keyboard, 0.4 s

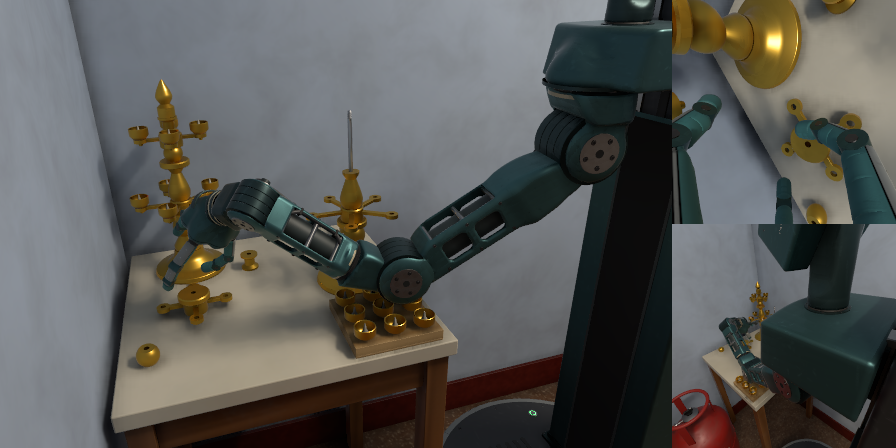R -276 445 847, -47 83 30, 48 52 -71, 96, tips 0 -78 152, 19 11 152, -60 35 152. Base. Camera 1252, -1 41 91, 100 3 0

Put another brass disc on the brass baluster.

> d10 f9 s3 k1 e12 l1
